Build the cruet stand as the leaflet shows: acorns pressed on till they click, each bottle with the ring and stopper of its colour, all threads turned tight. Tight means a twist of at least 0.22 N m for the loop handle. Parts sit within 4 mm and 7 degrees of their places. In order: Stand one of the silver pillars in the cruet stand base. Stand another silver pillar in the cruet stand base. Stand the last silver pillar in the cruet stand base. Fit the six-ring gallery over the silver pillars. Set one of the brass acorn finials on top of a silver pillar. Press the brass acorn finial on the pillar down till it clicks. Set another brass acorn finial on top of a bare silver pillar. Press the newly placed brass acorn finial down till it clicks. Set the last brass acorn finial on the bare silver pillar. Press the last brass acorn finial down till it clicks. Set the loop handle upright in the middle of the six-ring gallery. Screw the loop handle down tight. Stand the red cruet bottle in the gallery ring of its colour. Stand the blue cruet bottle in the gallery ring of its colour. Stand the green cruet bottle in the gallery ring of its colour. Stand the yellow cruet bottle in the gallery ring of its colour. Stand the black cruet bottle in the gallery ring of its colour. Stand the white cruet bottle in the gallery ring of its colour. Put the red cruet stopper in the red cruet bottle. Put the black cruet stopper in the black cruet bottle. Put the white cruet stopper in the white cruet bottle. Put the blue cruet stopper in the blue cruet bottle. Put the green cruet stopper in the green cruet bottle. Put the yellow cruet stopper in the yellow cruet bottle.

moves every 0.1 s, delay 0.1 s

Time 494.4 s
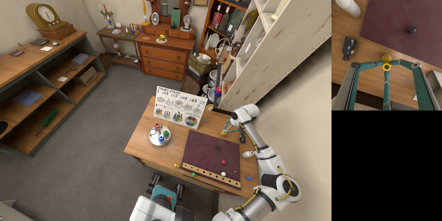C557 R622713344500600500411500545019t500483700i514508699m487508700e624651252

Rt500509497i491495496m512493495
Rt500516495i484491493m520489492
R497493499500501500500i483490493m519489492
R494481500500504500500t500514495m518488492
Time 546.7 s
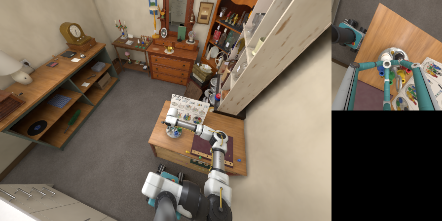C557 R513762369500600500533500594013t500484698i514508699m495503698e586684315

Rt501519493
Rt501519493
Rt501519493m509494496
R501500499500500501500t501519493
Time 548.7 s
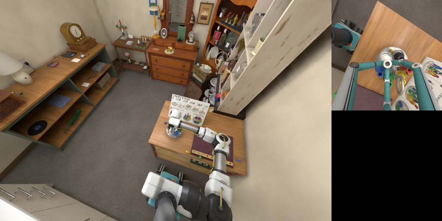C557 R516765370495600503533499594012t500485697i514510699m496503697e592687312

R501486499
R499487499m512492494
Rt500514496i484486492m511494495
Rt500494504i507499504m490506507
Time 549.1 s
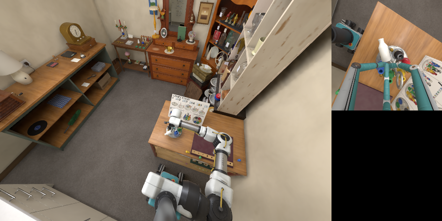C557 R516762370496600503533499594002t500491696i503507696m504497693e592684312

R498499499t500497504i505497504m493505507
Rt500500502i503496502m494504505
Rt500505500i497496500m499501502
Rt500506500i495497500
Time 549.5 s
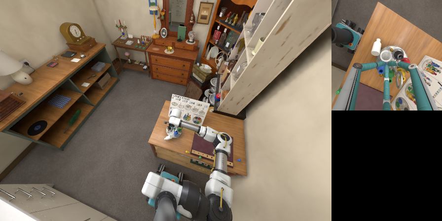C557 R516761370496600503533499594002t500490700i507504700m497501700e592684312

Rt500505500i495497500m501500500
Rt500506500
Rt500506498i493496497m507497497
Rt500506497i492495496m508496497
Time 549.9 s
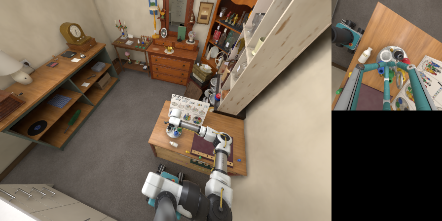C557 R516762370496600503533499594000t500494700i505503701m496502700e592684312

hold
Rt500505498
hold
hold
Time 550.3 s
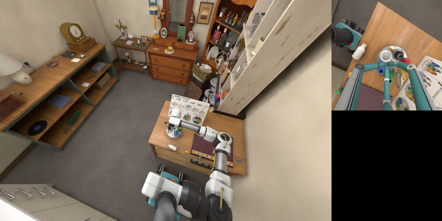C557 R516762370496600503533499594000t500494699i505503700m496502700e592684312

hold
hold
Rm507496497
hold
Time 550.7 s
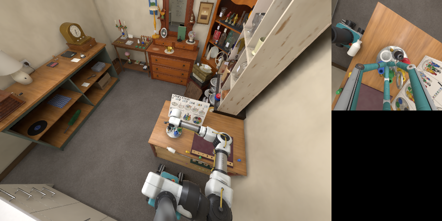C557 R516762370496600503533499594000t500494699i505503700m496502700e592684312

hold
Ri493496497m506496497
hold
hold
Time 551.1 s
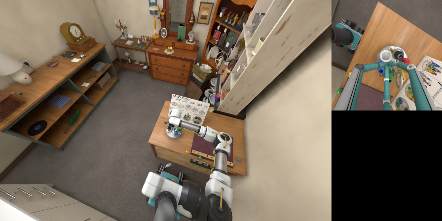C557 R516762370496600503533499594000t500494699i505503700m496502700e592684312

hold
Rt500505498i494496497
hold
hold
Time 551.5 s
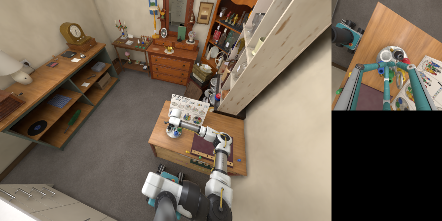C557 R516762370496600503533499594000t500494699i505503700m496502700e592684312

Rt500504498
hold
Re501488503
Rm505496498e503472506
Re501457510
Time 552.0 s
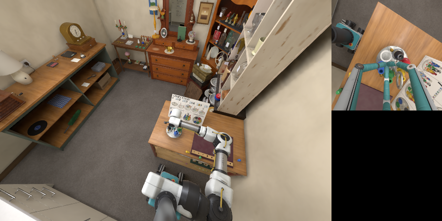C557 R516762370496600503533499594000t500493699i505502700m496502699e592681313

Re498451511
Re494448511
Rm505497498e492449509
hold
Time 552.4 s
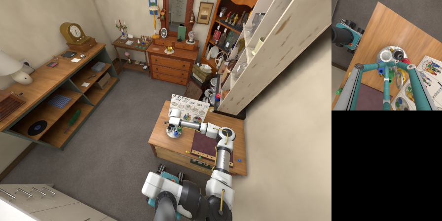C557 R516762370496600503533499594000t500493699i505502700m496501700e591664317

hold
R499487499500502500500i495496498
R496474498500505500500t500500499i499499498m501500498
R482462490499517500500t500489500i510505500m490506500e474427505
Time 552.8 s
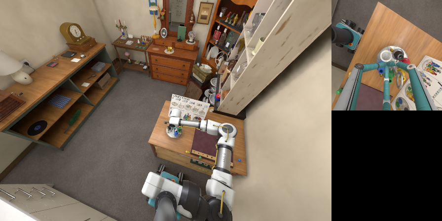C557 R516758370496600503535499594000t500493699i506502700m496502699e590658317

R466459480498531500500t500481500i518510500m481511500e458414507
R451458472497546499500t500482501i517510501m482511501
R442460465497556499500t500491500
R439461464497561499500t500498500e454462502
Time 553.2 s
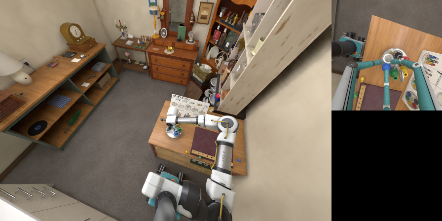C557 R503745362497600502571501570041t500473699i524512700m477513700e577634319

R439462464497561498500i500501500e452465500
R445465467497554498500e453468498
R452470471498543499500m501500500e449457490
R465478478499530499500e447449481
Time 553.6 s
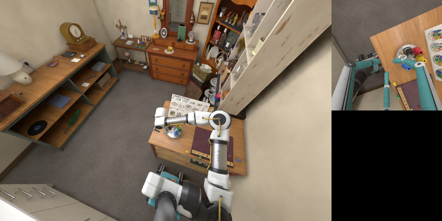C557 R487735352500600500598500520042t500473699i524513700m476514700e561621318

R477485486500519500500i499500500e448448476
R487492492500510500500e464466482
Re482484491
hold
